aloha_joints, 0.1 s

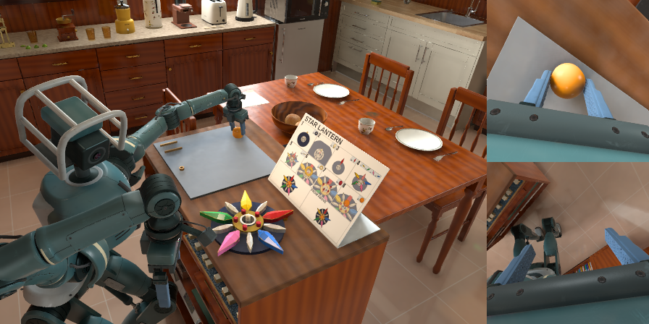R joints 2 133 26 97 -42 105 -157, 330 -349 280, 0 0 -100, 0 -100 0, 110. L joints 98 71 -86 44 -102 89 -157, 446 707 43, 13 17 -98, 78 -62 -1, 51. Torso joints 251. Base. Camera 470 -877 911, 0 83 -55, 100 1 2
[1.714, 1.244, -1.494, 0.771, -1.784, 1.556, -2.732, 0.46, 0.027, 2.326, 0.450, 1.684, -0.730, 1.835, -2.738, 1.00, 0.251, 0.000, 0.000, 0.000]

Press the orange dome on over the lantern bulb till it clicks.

[1.721, 1.242, -1.493, 0.769, -1.788, 1.561, -2.734, 0.37, 0.027, 2.326, 0.450, 1.685, -0.731, 1.835, -2.738, 1.00, 0.251, 0.000, 0.000, 0.000]
